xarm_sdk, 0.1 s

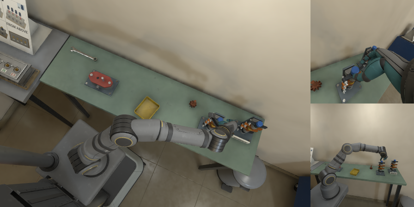R 522 -375 204, 35 31 -88, 67 -75 0, 24, tips 12 14 105, 13 65 106, 5 37 62. Base. Camera 138 -218 1084, 29 13 -95, 58 -81 6
arm.set_servo_cartesian([521.6, -375.4, 204.2, -179.8, -28.0, 41.6])
arm.set_gripper_position(255)
arm.move_thumb(12.2, 13.9, 104.8)
arm.move_index(12.8, 64.7, 105.8)
arm.move_middle(5.1, 36.7, 62.0)
base.move(0.0, 0.0, 0.0)

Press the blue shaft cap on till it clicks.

arm.set_servo_cartesian([490.2, -389.9, 231.4, -179.8, -28.0, 41.4])
arm.set_gripper_position(361)
arm.move_thumb(12.2, 6.7, 104.7)
arm.move_index(12.7, 71.6, 105.8)
arm.move_middle(4.8, 36.9, 61.9)
base.move(0.1, 0.1, 0.0)
